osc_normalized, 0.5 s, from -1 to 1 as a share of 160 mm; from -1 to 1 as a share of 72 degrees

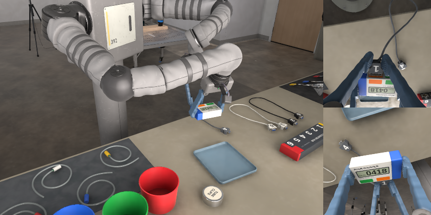R 512 -18 117, -27 21 -94, -61 -79 0, 103. L 445 23 116, 6 -4 -100, 69 73 1, 18. Camera 826 -817 596, -47 74 -49, 84 54 0

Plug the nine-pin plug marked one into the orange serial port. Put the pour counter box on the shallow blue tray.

[0.000, 0.000, 0.000, 0.000, 0.000, 0.000, -0.50, -0.003, 0.003, 0.019, 0.002, 0.001, 0.000, 0.41]
